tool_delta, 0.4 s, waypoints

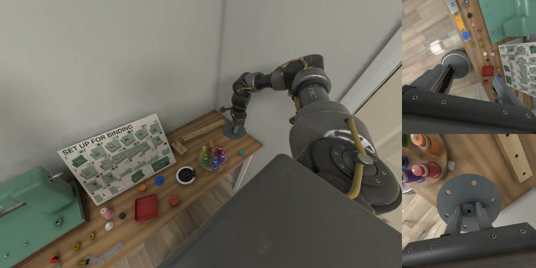R 196 618 619, 0 100 0, -12 0 99, 30. L -425 266 1, 0 100 0, -1 0 100, 110. Base. Camera 747, 0 73 68, 100 0 0

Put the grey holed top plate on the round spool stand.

R607414466501500509491 L501500500 B500500500
